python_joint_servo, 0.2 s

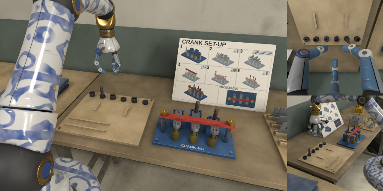R joints -6 41 0 66 0 74 -53, 623 60 159, -1 0 -100, 51 86 -1, 42, tips 0 -29 147, 25 15 147, -25 14 146. Torso joints 512. Base. Camera -106 -269 537, 81 20 -54, 24 -97 0
arm.servo_j([-0.107, 0.717, -0.002, 1.149, -0.001, 1.286, -0.933])
arm.gripper.move(0.042)
arm.move_thumb(0.000, -0.029, 0.147)
arm.move_index(0.025, 0.015, 0.147)
arm.move_middle(-0.025, 0.014, 0.146)
torso.move(0.512)
base.move(0.000, 0.000, 0.000)

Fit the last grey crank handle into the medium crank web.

arm.servo_j([-0.174, 0.799, 0.008, 1.087, -0.003, 1.263, -0.859])
arm.move_thumb(0.000, -0.029, 0.146)
arm.move_index(0.025, 0.015, 0.146)
